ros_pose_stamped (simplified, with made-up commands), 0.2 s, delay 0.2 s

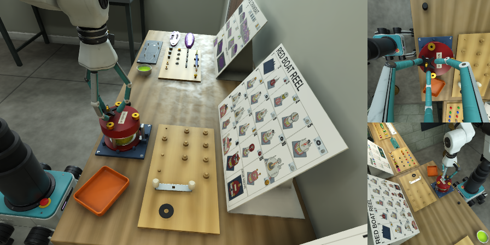R 444 -11 122, 0 0 -100, 85 -52 -1, 37, tips 0 -26 200, 21 13 199, -21 12 199. Base. Camera 662 -470 530, -2 73 -68, 99 8 6
pose: {position: {x: 0.4435, y: -0.0112, z: 0.1217}, orientation: {x: -0.872, y: -0.489, z: 0.001, w: 0.003}}
gripper: {position: 0.0370}
thumb: {thumb_x: 0.0000, thumb_y: -0.0260, thumb_z: 0.1998}
index: {index_x: 0.0211, index_y: 0.0126, index_z: 0.1991}
middle: {middle_x: -0.0211, middle_y: 0.0118, middle_z: 0.1995}
base: {forward: 0.0000, left: 0.0000, turn_left: 0.000}

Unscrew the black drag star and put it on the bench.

pose: {position: {x: 0.4433, y: -0.0118, z: 0.1216}, orientation: {x: -0.872, y: -0.489, z: 0.001, w: 0.002}}
gripper: {position: 0.0282}
thumb: {thumb_x: 0.0000, thumb_y: -0.0271, thumb_z: 0.1998}
index: {index_x: 0.0142, index_y: 0.0083, index_z: 0.1999}
middle: {middle_x: -0.0144, middle_y: 0.0086, middle_z: 0.1995}
base: {forward: -0.0001, left: 0.0001, turn_left: 0.000}
